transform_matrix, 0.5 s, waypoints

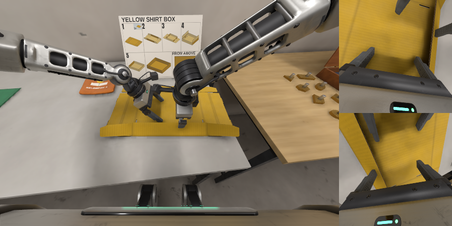R 398 -43 55, 32 0 -95, 95 0 32, 110. L 442 42 18, 0 -59 -81, -100 1 0, 110. Base. Head 0 52. Camera 113 0 401, 62 0 -78, 0 -100 0
right matrix: -0.001 0.948 0.319 0.398 1.000 0.001 -0.001 -0.043 -0.001 0.319 -0.948 0.055; gripper: 0.110
left matrix: -0.006 -1.000 -0.002 0.442 -0.807 0.007 -0.590 0.042 0.590 -0.002 -0.807 0.018; gripper: 0.110
base: 0.000 0.000 0.000
head: 0.001 0.899

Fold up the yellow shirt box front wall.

right matrix: -0.001 0.948 0.319 0.390 1.000 0.001 0.000 -0.044 0.000 0.319 -0.948 0.062
left matrix: -0.014 -1.000 -0.010 0.438 -0.818 0.017 -0.575 0.042 0.575 0.000 -0.818 0.002
head: 0.003 0.898
